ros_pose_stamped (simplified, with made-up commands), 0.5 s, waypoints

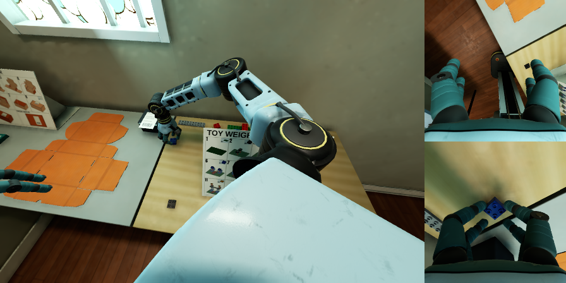R 535 -279 818, 0 0 -100, 5 100 0, 28, tips 18 -22 131, 19 22 131, -19 22 131, -19 -21 131. L 458 153 1100, 0 0 -100, 0 -100 0, 112, tips 19 66 131, 19 -66 131, -19 -66 131, -19 66 131. Base. Head -52 54. Camera 99 -58 1401, 36 -46 -81, -79 -62 0
right_pose: {position: {x: 0.5353, y: -0.2786, z: 0.8176}, orientation: {x: -0.023, y: -1.000, z: -0.001, w: 0.001}}
right_gripper: {position: 0.0279}
right_thumb: {thumb_x: 0.0183, thumb_y: -0.0221, thumb_z: 0.1307}
right_index: {index_x: 0.0186, index_y: 0.0221, index_z: 0.1306}
right_middle: {middle_x: -0.0186, middle_y: 0.0220, middle_z: 0.1309}
right_ring: {ring_x: -0.0186, ring_y: -0.0213, ring_z: 0.1308}
left_pose: {position: {x: 0.4576, y: 0.1525, z: 1.1000}, orientation: {x: -1.000, y: 0.000, z: 0.001, w: 0.000}}
left_gripper: {position: 0.1117}
left_thumb: {thumb_x: 0.0186, thumb_y: 0.0661, thumb_z: 0.1310}
left_index: {index_x: 0.0186, index_y: -0.0661, index_z: 0.1311}
left_middle: {middle_x: -0.0186, middle_y: -0.0661, middle_z: 0.1311}
left_ring: {ring_x: -0.0186, ring_y: 0.0661, ring_z: 0.1310}
base: {forward: 0.0000, left: 0.0000, turn_left: 0.000}
head: {pan: -0.906, tilt: 0.942}

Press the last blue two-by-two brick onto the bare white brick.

right_pose: {position: {x: 0.5353, y: -0.2785, z: 0.8015}, orientation: {x: -0.021, y: -1.000, z: -0.001, w: 0.000}}
right_gripper: {position: 0.0147}
right_thumb: {thumb_x: 0.0183, thumb_y: -0.0148, thumb_z: 0.1307}
right_index: {index_x: 0.0186, index_y: 0.0152, index_z: 0.1306}
right_middle: {middle_x: -0.0186, middle_y: 0.0135, middle_z: 0.1309}
right_ring: {ring_x: -0.0186, ring_y: -0.0145, ring_z: 0.1308}
left_pose: {position: {x: 0.4578, y: 0.1526, z: 1.0997}, orientation: {x: -1.000, y: 0.000, z: 0.001, w: 0.000}}
head: {pan: -0.904, tilt: 0.941}
